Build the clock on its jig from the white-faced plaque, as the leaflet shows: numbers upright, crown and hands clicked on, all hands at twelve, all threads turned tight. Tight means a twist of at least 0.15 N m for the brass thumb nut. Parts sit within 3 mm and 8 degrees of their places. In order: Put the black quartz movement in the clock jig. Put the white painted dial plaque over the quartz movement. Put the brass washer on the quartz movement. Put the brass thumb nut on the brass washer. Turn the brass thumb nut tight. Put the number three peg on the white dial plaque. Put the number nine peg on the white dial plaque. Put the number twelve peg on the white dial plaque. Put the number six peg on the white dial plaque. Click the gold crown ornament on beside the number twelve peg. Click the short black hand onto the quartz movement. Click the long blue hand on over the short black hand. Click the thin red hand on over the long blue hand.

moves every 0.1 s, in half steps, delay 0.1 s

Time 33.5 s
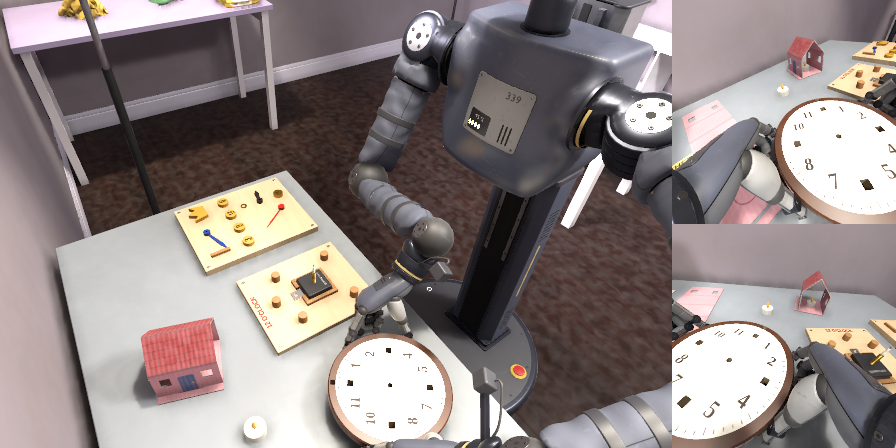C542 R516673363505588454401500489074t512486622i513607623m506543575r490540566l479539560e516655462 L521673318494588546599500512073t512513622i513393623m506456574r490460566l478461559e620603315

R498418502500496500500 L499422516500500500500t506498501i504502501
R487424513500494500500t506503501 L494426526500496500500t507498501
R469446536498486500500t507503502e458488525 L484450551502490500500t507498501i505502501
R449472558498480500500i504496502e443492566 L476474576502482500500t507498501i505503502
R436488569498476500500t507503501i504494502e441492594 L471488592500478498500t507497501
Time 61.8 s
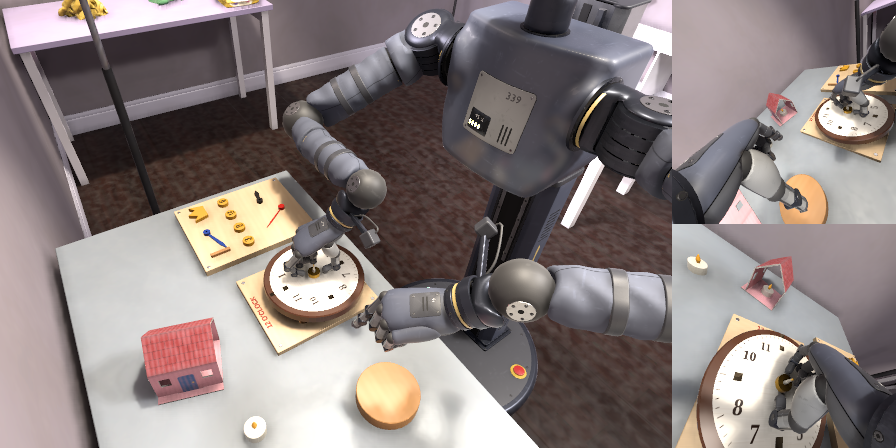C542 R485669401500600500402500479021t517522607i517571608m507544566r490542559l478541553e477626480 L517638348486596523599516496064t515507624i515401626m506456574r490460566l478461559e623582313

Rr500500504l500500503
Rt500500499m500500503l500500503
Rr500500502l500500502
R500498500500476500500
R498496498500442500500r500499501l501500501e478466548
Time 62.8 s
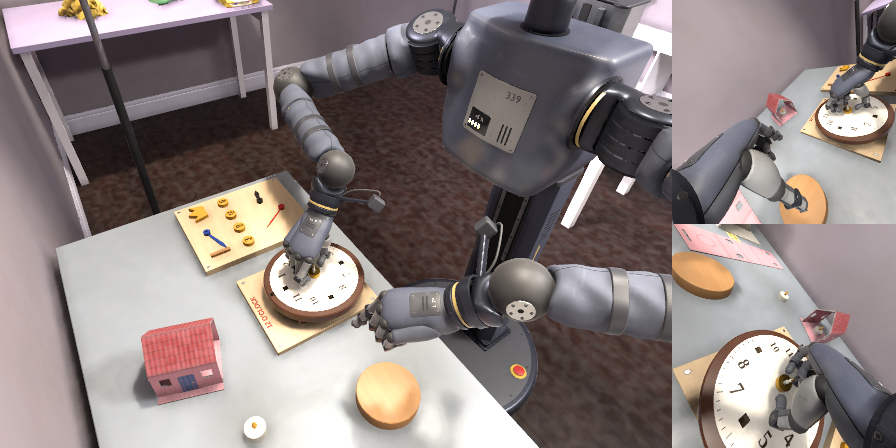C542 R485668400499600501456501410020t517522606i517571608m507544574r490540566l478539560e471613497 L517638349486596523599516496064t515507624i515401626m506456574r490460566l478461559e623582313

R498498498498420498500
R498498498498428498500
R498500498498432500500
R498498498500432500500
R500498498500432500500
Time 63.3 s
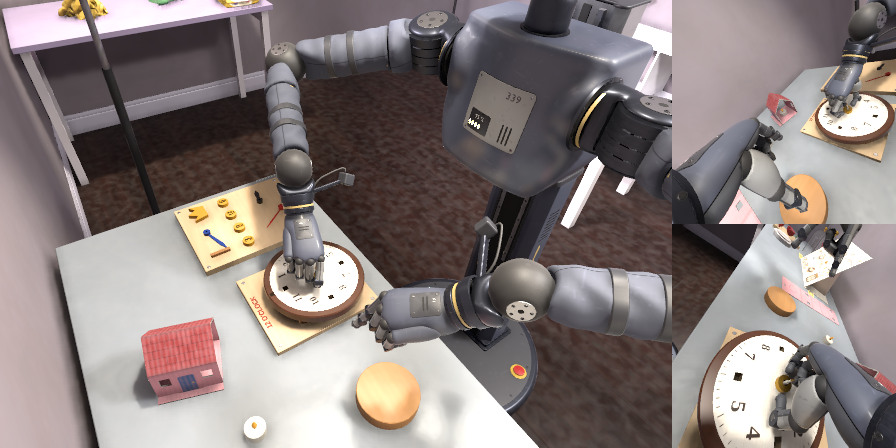C542 R484668400499600500528501404020t517522606i517571608m507544574r490540566l478539560e467600499 L517638348486596523599516496064t515507624i515401626m506456574r490460566l478461559e623582313

R502498498500430500500e502524470
R502500500500418500500e508544454
R502502500500400498500
R502502498500390498500
R504500496500386500500 L500500498
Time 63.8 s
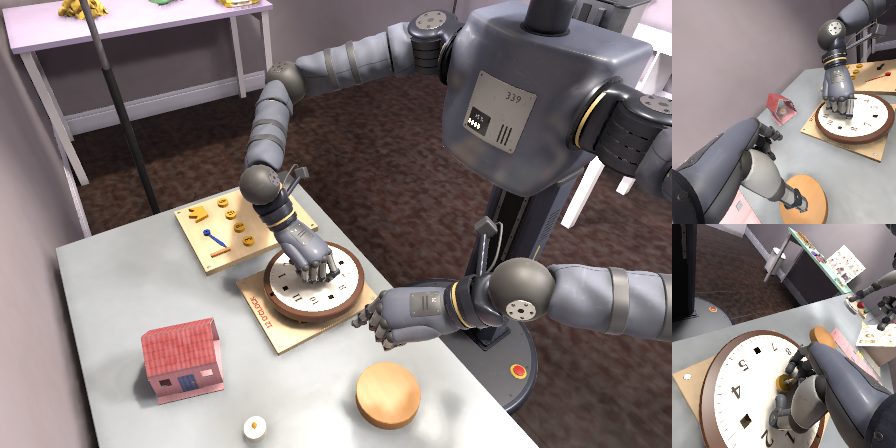C542 R485668400500600500588500453020t517522606i517571608m507544574r490540566l478539560e468606487 L517638349486596523599516496064t515507624i515401626m506456574r490460566l478461559e623582313

R504498498500384502500e512488391
R502502500500384502500t500501500i500498500e516472393
R500504502502396502500t500505500i500495500
R500504502502412502500
R500504502502444502500t501504500i501495500
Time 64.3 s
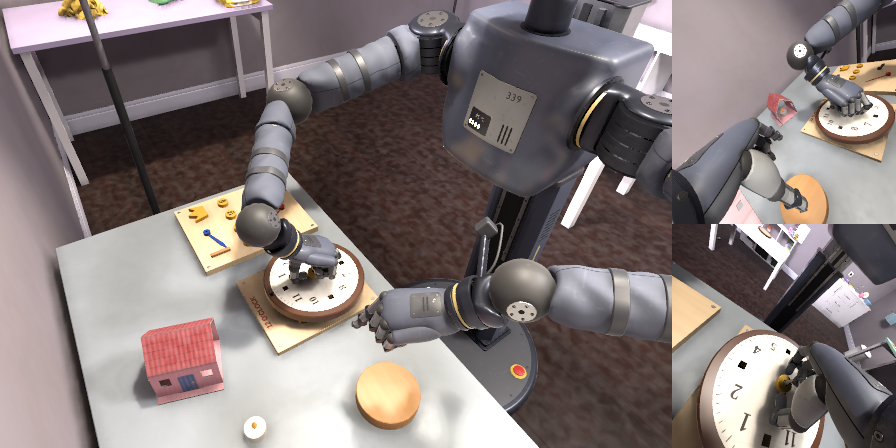C542 R486668399501600499590500544018t517524606i517569608m507544574r490540566l478539560e472604460 L517638348486596523599516496064t515507624i515401626m506456574r490460566l478461559e623582313

R498502502502478502500i501495500
R498500502t501502500i501495500
Rt500498500i500499500
Rt500501499i500497498m500500499r500500499l501500499
R498500500500524500500t500505498i501494497m500500497r500500497l501500497e493496513
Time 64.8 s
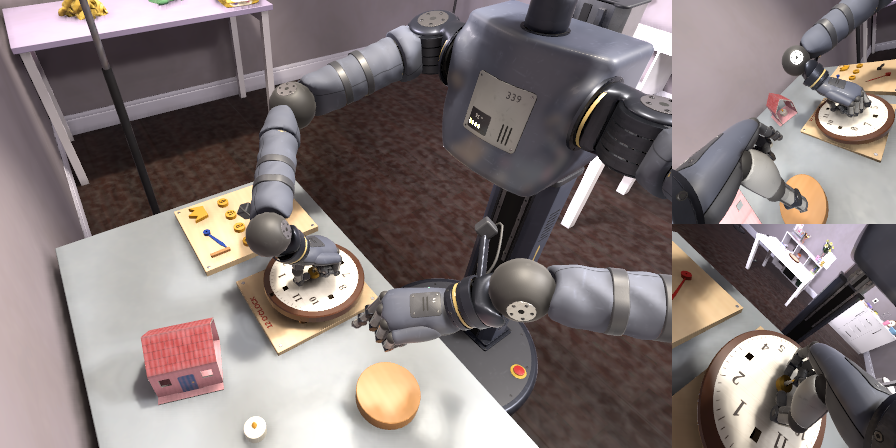C542 R486669400500600500576500565012t517527606i518564608m507544574r490540566l478539560e474603455 L517638348486596523599516496064t515507624i515401626m506456574r490460566l478461559e623582313

R498500498498554500500t500506498i501493496
R498500500498582500500t500506498i501492497m500500497r500500497l501500497
R498500500500604500500t501507498m500500497r500500497l501501497e477510585
R496500502500614500500m500500497
R496502502500616500500i502491496m500500497r500500497l500500498
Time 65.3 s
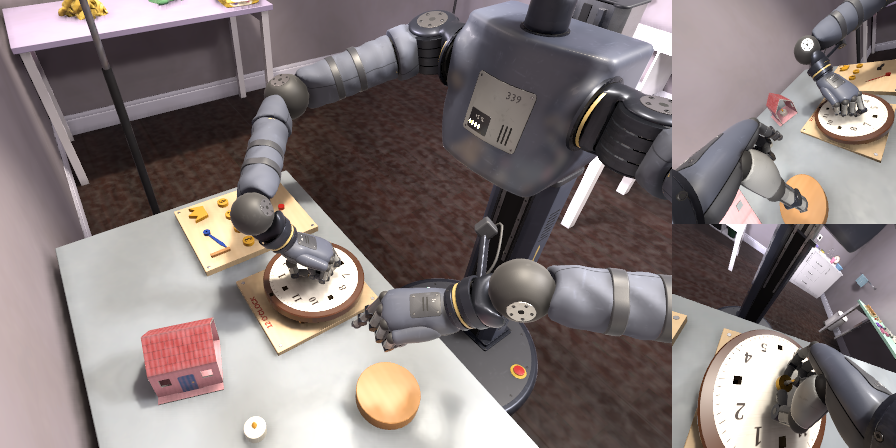C542 R485669399499600500600501502010t517529606i518564608m507544569r491540561l479539555e470604467 L517638348486596523599516496064t515507624i515401626m506456574r490460566l478461559e623582313

R496502502498612500500m500500497l500500498e490500606
R498502504498608500500m500500497r499501497l500500498
R498502504498598500500
R498502504498584500500m500500497l500501499
R500502504500574500500
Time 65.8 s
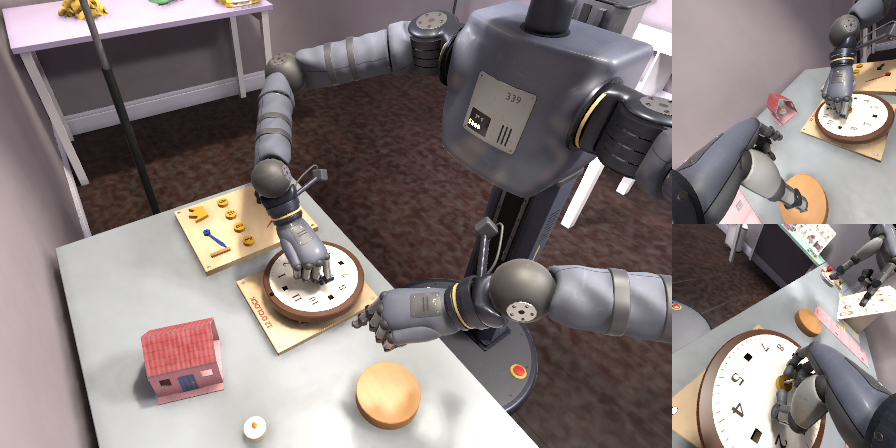C542 R484669399499600500556500417010t517529606i518564608m507544565r490541557l479540552e467604493 L517638348486596523599516496064t515507624i515401626m506456574r490460566l478461559e623582313

R500502504500570500500i501491496m500501498r500501499l500501499
R500502504500570500500
R502502504500570500500
R500502502500570500500r500502499l500501499
R500502502500580502500
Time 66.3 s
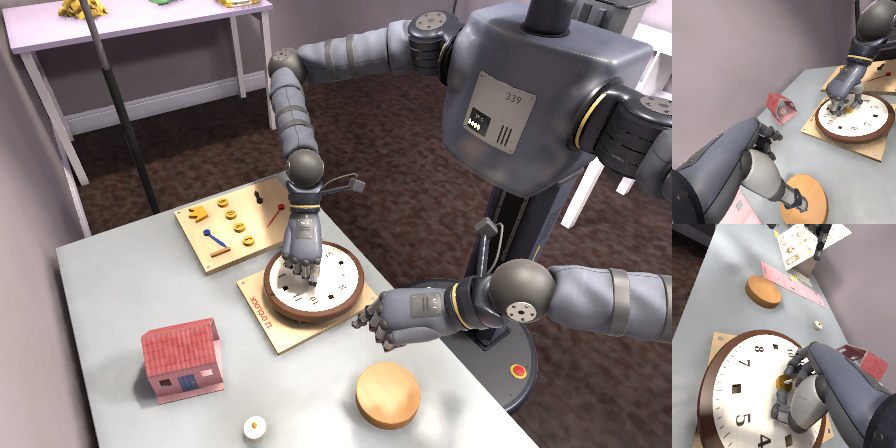C542 R484669400500600500493500400010t518529606i518564608m507545563r490542556l478541551e468604501 L517638348486596523599516496064t515507624i515401626m506456574r490460566l478461559e623582313

R500502502500592502500
R500502502500600500500
R500502502500608500500
R500502502500606502500
R502502500502592502500e526546418
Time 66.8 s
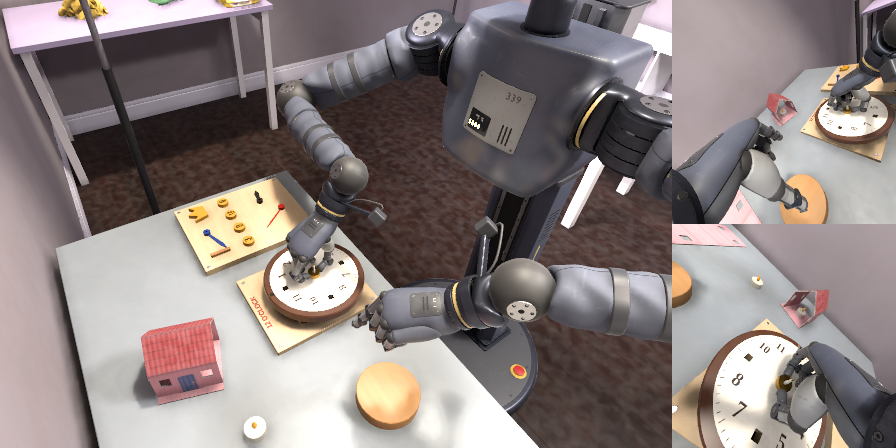C542 R484669400501600499417500445010t518529607i518564608m507545563r490543556l478542550e473619492 L517638348486596523599516496064t515507624i515401626m506456574r490460566l478461559e623582313

R502502500502564502500t500503498i501495498
R500502500502528500500t501500500i500499500
R500500502502506500500t500498500i500501500
Rt500497501i500503500
Rt500496501i500504500
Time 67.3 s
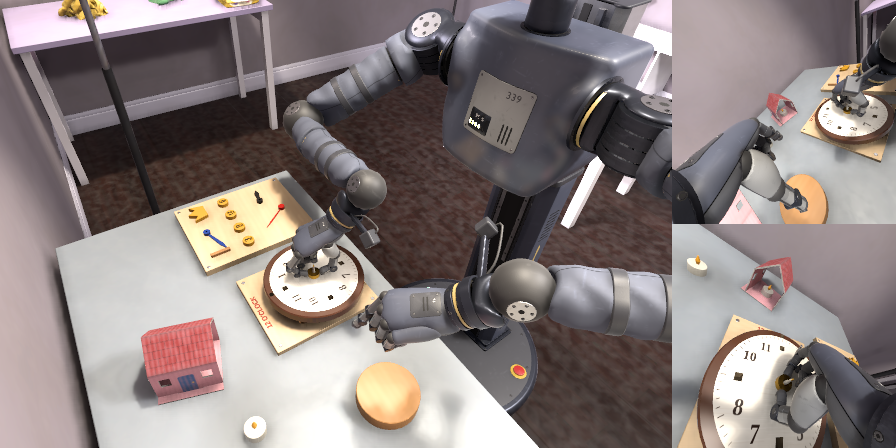C542 R485669401500600500402500480012t518528607i518565608m507545563r490543556l478542550e477626480 L517638348486596523599516496064t515507624i515401626m506456574r490460566l478461559e623582313

Rt499494500i499507500m500499503r500499502l500499501
Rt499496499m500499507r500496504l501498505
R500500500i499503499m500499508r500499505l500499504
Rm500500506r500499503l501498504
Rm499500505r500501504l501499504
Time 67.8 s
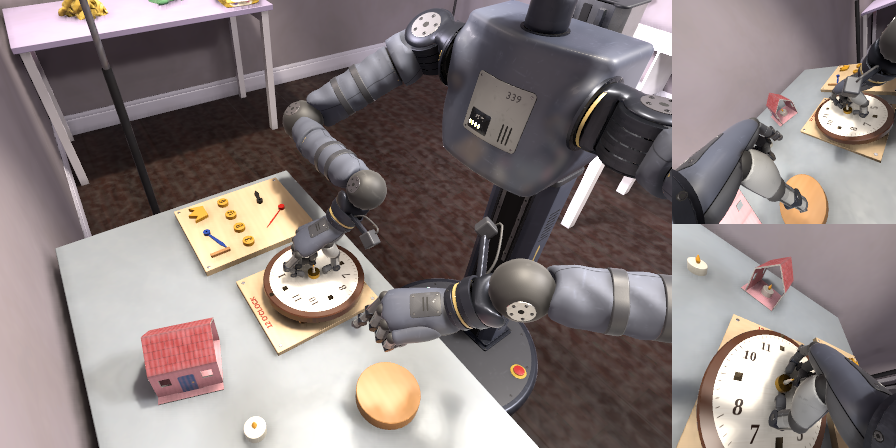C542 R485669401500600500402500479021t517522606i517572608m507543570r490541560l478540555e477626480 L517638348486596523599516496064t515507624i515401626m506456574r490460566l478461559e623582313

Rl501499504
Rm500500502r500501503
R500500500500484500500r500500502
R500498500500454500500l500500501
R498496500500422500500r500499501
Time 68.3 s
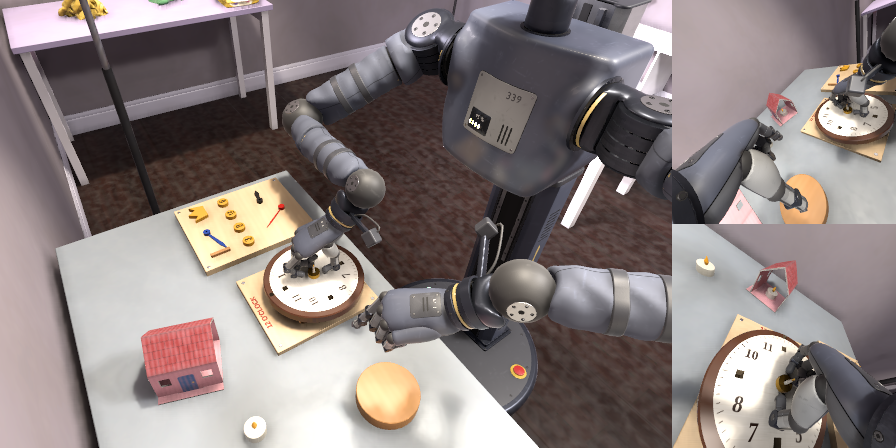C542 R485669400500600500403500475021t517522606i517572607m506543574r490541564l479539559e476625481 L517638348486596523599516496064t515507624i515401626m506456574r490460566l478461559e623582313

R498496500500400500500e472442582
R498496500500390498500r500499501
R500496500500390498500
R500498498498398498500e481432537
R498498498498416498500
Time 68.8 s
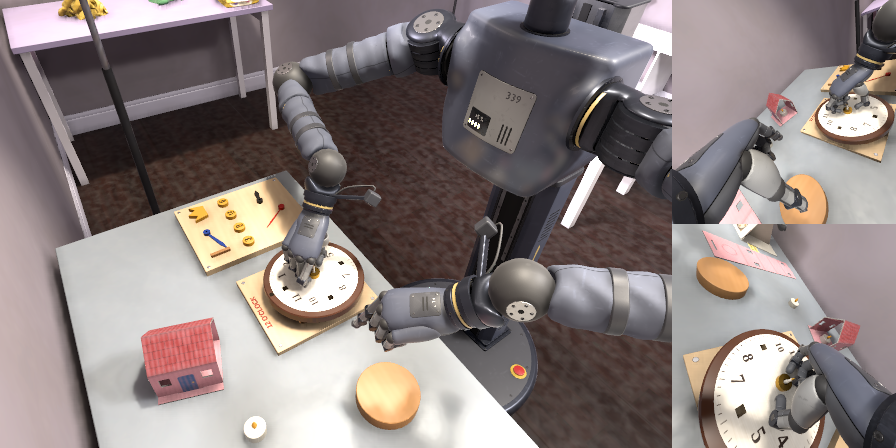C542 R485668400500600501469501405021t517522606i517572607m506543574r490540566l479539559e470611499 L517638348486596523599516496064t515507624i515401626m506456574r490460566l478461559e623582313

R498498498498428500500
R498500498498432500500
R498498498498432500500
R498498498500432500500
R502498498500432498500e500516470
